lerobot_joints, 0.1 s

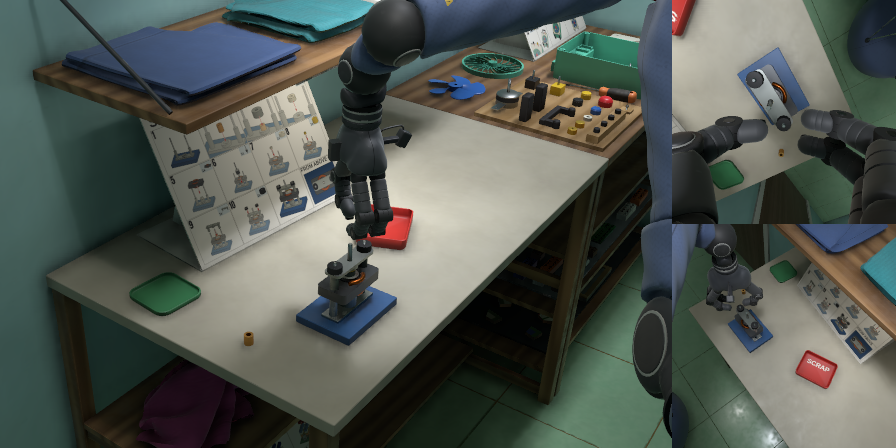R joints 9 135 -3 120 -70 41 14, 487 -583 194, 1 -1 -100, -31 95 -1, 32, tips 0 -28 159, 15 26 160, -15 26 161. Torso joints 370. Base. Camera 592 629 904, -5 -86 -50, -100 4 3
{"j1.pos": 9.0, "j2.pos": 134.9, "j3.pos": -3.4, "j4.pos": 119.7, "j5.pos": -70.5, "j6.pos": 40.6, "j7.pos": 13.9, "grip.pos": 21, "thumb_x.pos": 0.0, "thumb_y.pos": -28.1, "thumb_z.pos": 158.8, "index_x.pos": 15.2, "index_y.pos": 26.2, "index_z.pos": 160.0, "middle_x.pos": -15.2, "middle_y.pos": 26.0, "middle_z.pos": 160.5, "t1.pos": 370.4, "forward.pos": 0.0, "left.pos": 0.0, "turn_left.pos": 0.0}

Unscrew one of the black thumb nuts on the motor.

{"j1.pos": 6.1, "j2.pos": 133.8, "j3.pos": -2.1, "j4.pos": 119.8, "j5.pos": -69.0, "j6.pos": 38.7, "j7.pos": 16.0, "grip.pos": 21, "thumb_x.pos": 0.0, "thumb_y.pos": -27.8, "thumb_z.pos": 158.7, "index_x.pos": 15.2, "index_y.pos": 26.2, "index_z.pos": 159.2, "middle_x.pos": -15.2, "middle_y.pos": 26.2, "middle_z.pos": 160.6, "t1.pos": 370.3, "forward.pos": 0.0, "left.pos": 0.0, "turn_left.pos": 0.0}
